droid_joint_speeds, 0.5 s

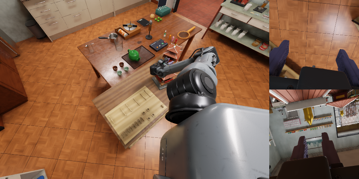R joints -61 55 14 89 28 -97 -64, -9 -788 1125, -61 -76 -20, 78 -63 1, 30. L joints -1 -4 43 111 -7 -108 -36, 321 480 1068, 0 0 -100, 0 -100 0, 94. Torso joints 695. Base. Head -80 60. Camera 172 -65 1812, 9 -49 -87, -98 -18 0

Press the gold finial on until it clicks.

[-0.05, 0.01, 0.08, 0.05, 0.00, -0.02, -0.04, 0.68, 0.00, 0.00, 0.00, 0.00, 0.00, 0.00, 0.00, 0.00, 0.000, 0.000, 0.000, 0.000, 0.00, 0.00]
